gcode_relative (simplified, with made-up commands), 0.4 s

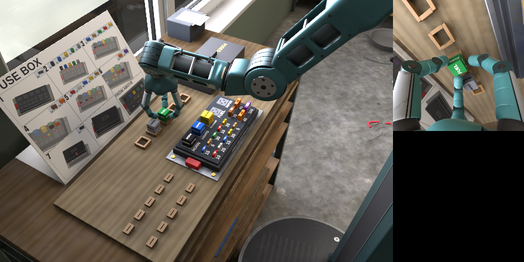R 556 -57 55, 0 0 -100, -35 94 0, 41, tips 0 -29 152, 25 14 153, -25 14 153. Base. Camera 192 638 756, 25 -66 -71, -94 -35 -1

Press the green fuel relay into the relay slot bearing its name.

G91 G1 X0.0 Y0.0 Z0.0 A0.0 B0.0 C0.0 S26.5
M100 (thumb) 0.0 10.2 0.9
M100 (index) -4.6 -2.6 0.6
M100 (middle) 8.4 -4.4 0.6
